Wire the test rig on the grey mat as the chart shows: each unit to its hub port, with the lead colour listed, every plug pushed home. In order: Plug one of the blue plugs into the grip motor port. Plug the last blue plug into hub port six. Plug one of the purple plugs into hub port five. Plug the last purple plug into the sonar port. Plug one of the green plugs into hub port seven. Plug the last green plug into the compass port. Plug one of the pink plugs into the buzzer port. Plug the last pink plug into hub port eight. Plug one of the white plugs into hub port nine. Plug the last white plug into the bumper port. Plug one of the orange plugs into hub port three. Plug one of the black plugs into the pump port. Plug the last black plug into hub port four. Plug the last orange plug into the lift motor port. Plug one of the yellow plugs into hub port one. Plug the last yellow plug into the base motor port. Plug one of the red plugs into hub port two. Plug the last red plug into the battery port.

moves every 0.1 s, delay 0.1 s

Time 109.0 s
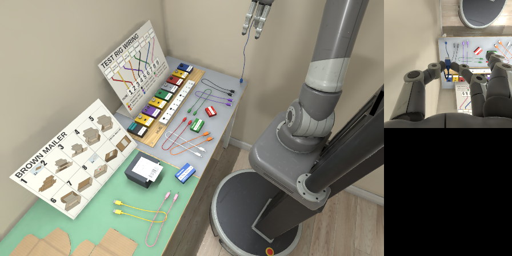C555 R578640496500600500451500413008t500483676i530595677m500515678r470596676e599557401

hold
hold
hold
hold
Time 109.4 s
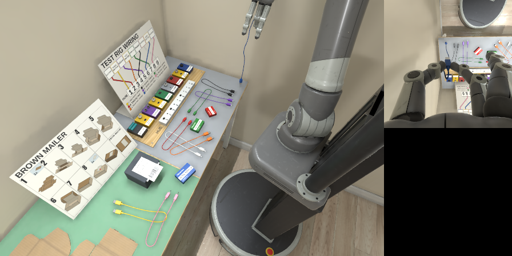C555 R578640496500600500451500413008t500483676i530595677m500515678r470596676e599557401

hold
hold
hold
R497503501500492500500
R494505501500484500500e505501503
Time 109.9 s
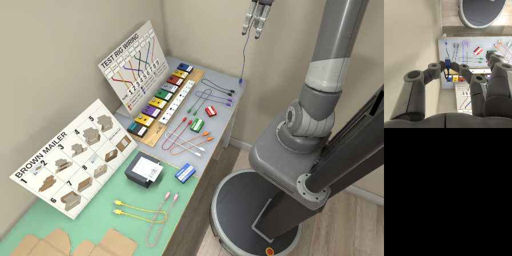C555 R578641496500600500455500411008t500483676i530595677m500515678r470596676e599557401

R494506501500484500500e511502504
R497505500500488500500e518503506
R497504500500490500500e524505507
R496504501501490501500e525507509
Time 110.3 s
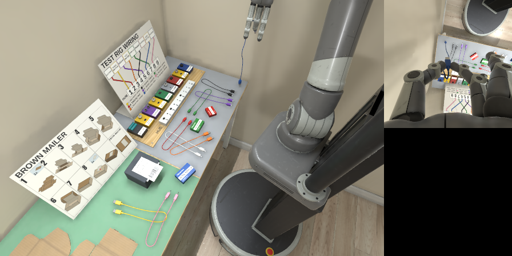C555 R576643497500600500475500403008t500483676i530595677m500515678r470596676e606559404

R492509503500491501500e519508511
R487516505500492500500e510509515
R483522507500494500500e503510517
R481526508e499511518
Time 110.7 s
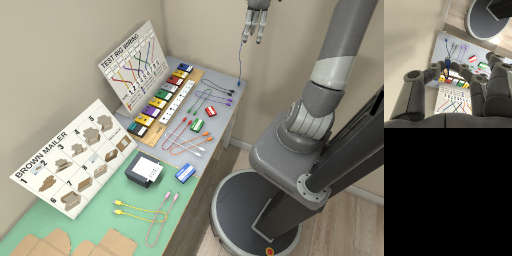C555 R570650499500600500487500401008t500483676i530595677m500515678r470596676e612563411

R482526509e497511518
R481526508500499500500e496512518
R481527508e496512518
R480528509501499501500
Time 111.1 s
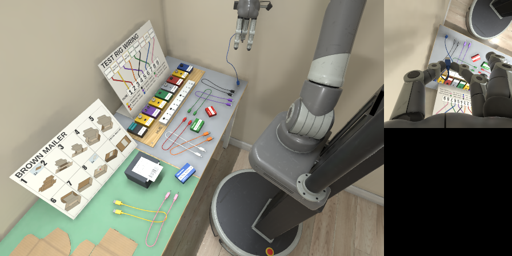C555 R562662502500600499488499401008t500483676i530595677m500515678r470596676e610568420

R476530510501500501500
R471532510501502502500
R464534511500505503500
R459536511500507504500t500522489m500464480
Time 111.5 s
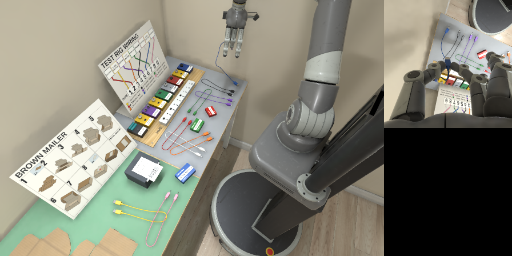C555 R549676507497600499485499401008t500483676i530595677m500515678r470596676e605577430

R456538512501507505500
R455537512501507505500
R455536512501508505500
R454535512501508506500
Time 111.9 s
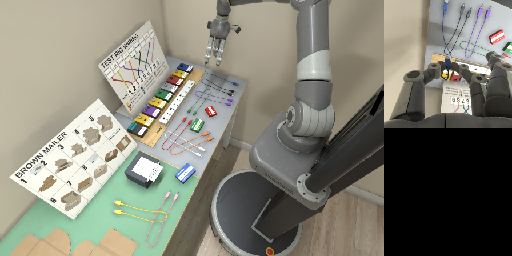C555 R529693512491600499473497404008t500483675i530594677m500515678r470596676e595590441

R454532511501507506500
R453528511502506507500e480530516
R451523510502505507500e479530513
R451519510502505507500
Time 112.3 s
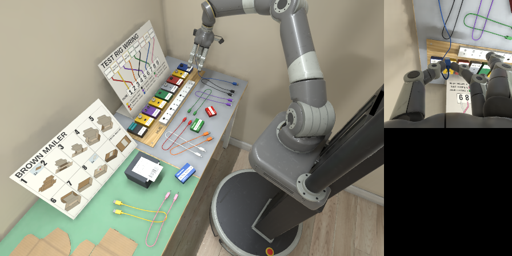C555 R508706516482598501465495407008t500483675i530595677m500515678r470596676e584604448

R451517510502504507500
R453517509502503507500
R465521507502503506500
R478526505
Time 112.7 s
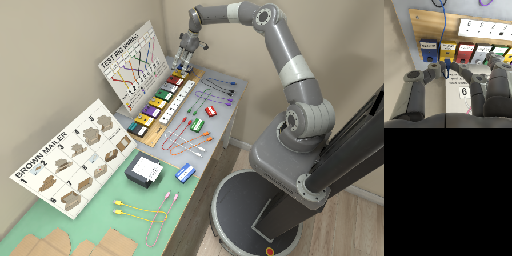C555 R488714520474597503460493409008t500483675i530595677m500515678r470596676e573617451

R489527504501501502500
R496524503501500502500
R499514501
hold
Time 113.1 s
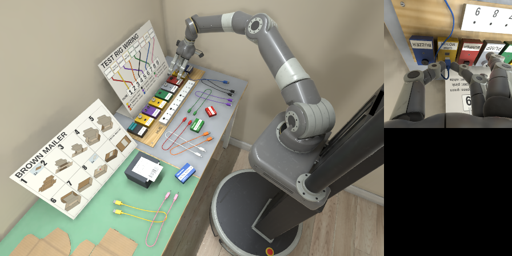C555 R485725521472596504460492409008t500483675i530595677m500515678r470596676e570624452

hold
hold
R501504499500500501500
R501509498
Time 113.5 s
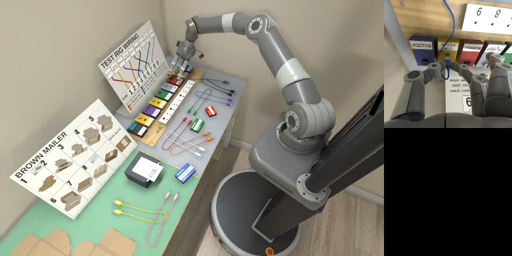C555 R485724521472596505460493409008t500483675i530595677m500515678r470596676e570624452

R501509499501500501500
R500507500
R500506500
R500506499
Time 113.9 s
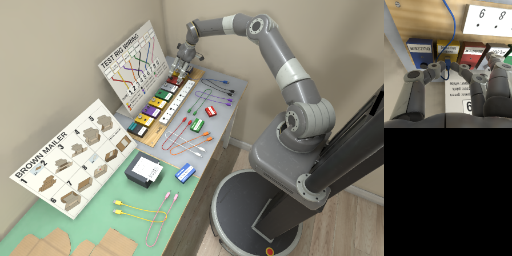C555 R486728520471595505460493409008t500483675i530595677m500515678r470596676e571625453

R500505500
hold
hold
hold
R500505500
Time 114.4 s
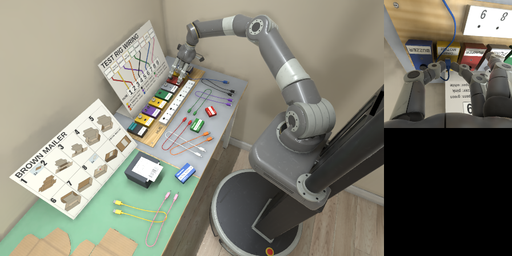C555 R486729520470595505460493409008t500483675i530595677m500515678r470596676e571626453

R500508500
R500511500
R500512500
R500509500
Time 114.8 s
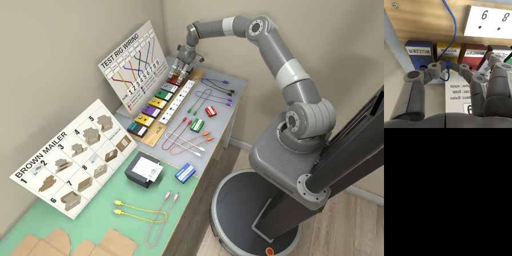C555 R486731520470595505460493409008t500484675i530594677m500515678r470596676e571627453

hold
hold
R500504499
R500500499t500516493m500472486
R500499500t500506498m500490496
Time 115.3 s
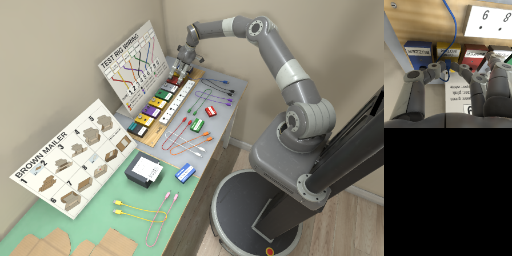C555 R486731520470595505460493409008t500483675i530595677m500515678r470596676e571626453

Rt500499500m500501500
R500500500t500498500m500502500
Rt500497500m500503500
Rt500497500m500503500
hold
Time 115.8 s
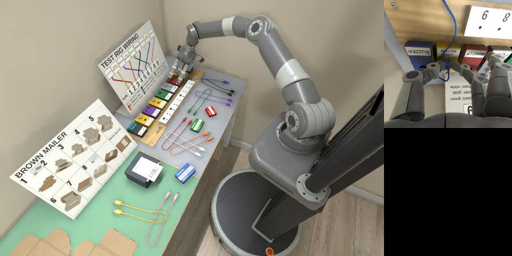C555 R486731520471595505460493409015t500480676i530595677m500518678r470596676e571626453

Ri500507497m500502500r500507496
Rt500499500i500517491r500516491
Rt500499500i500517490r500517490
Rt500499500i500516490m500501500r500516489
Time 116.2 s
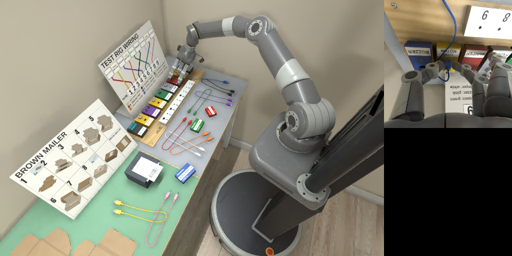C555 R486731520471595505460493409019t500478676i530606671m500520678r470606671e571626453

Rt500499500i500514490r500513490
Ri500511491r500510492
Rt500499500r500507494
Ri500504496
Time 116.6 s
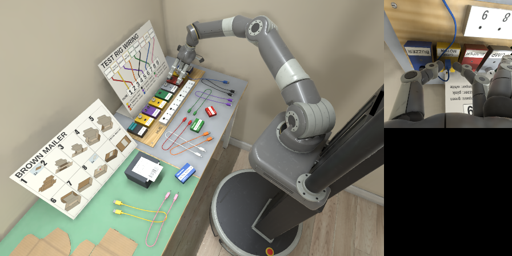C555 R486731520471595505460493409020t500477676i530621661m500521678r470622659e571626453

R500498500
R500489500
R501477499499500498500
R504465498498500494500
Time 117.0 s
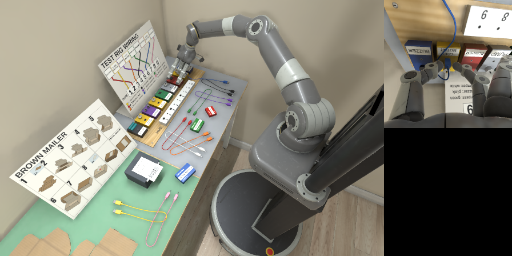C555 R486727520471596505460493409021t500477676i530620661m500521678r470624657e571623452

R509459496498500490500
R523465494498499489500
R539476492498497490500e514475496
R551490492498496492500
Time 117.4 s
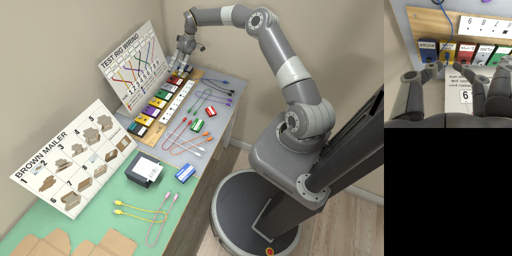C555 R493712518484599503461496408021t500477676i530620661m500521678r470624657e572612449

R556500491498495495500
R557505490499495495500
R557505490499495495500
R557505490499495496500
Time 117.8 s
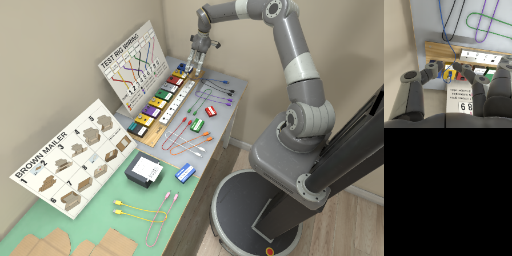C555 R518712514491600501467498405021t500477676i530620661m500521678r470624657e587601447

R557505490499495496500
R556506490499495495500
R552509491499495496500
R539520493499497497500
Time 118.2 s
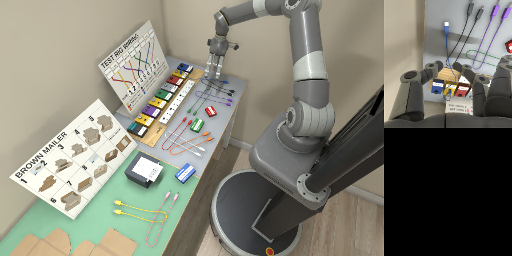C555 R543714510497600500475500403021t500477676i530620661m500521678r470624657e600594444

R525531496499498498500e511512507
R510534498e504517510
R502528499500500499500e499516509
R500515500e498509505
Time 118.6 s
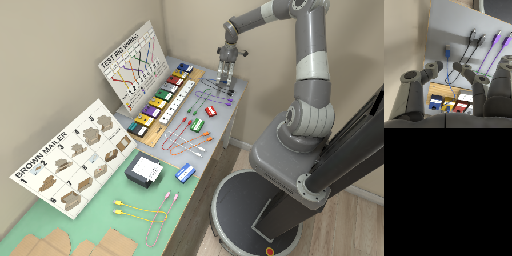C555 R552727509499600499478499403021t500477676i530620661m500521678r470624657e602600448

R500505500
R500500500
hold
R500501500
R500509500
